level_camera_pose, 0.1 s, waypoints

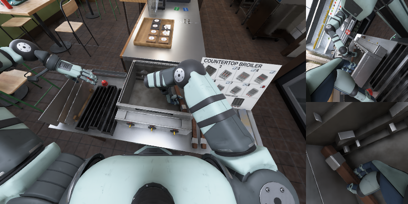R 176 567 335, 95 30 2, -29 93 -25, 18, tips 13 20 105, 21 51 105, 4 51 105, -11 52 102. L -333 391 335, 11 98 16, -98 9 16, 81, tips 13 10 103, 18 -89 104, 3 -89 105, -11 -90 102. Base. Head 0 60. Camera 1387, 0 87 49, 100 0 0
R544642334595530502471593475018t500500500i500500500m500500500r500500500 L417598334511598516402509516081t500500500i500500500m500500500r500500500 B500500500 E500500

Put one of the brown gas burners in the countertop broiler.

R543638334595530501471592475004t505539480i496479490m500488494r501495499 L417598334511598516401509514081 B501499500 E504497
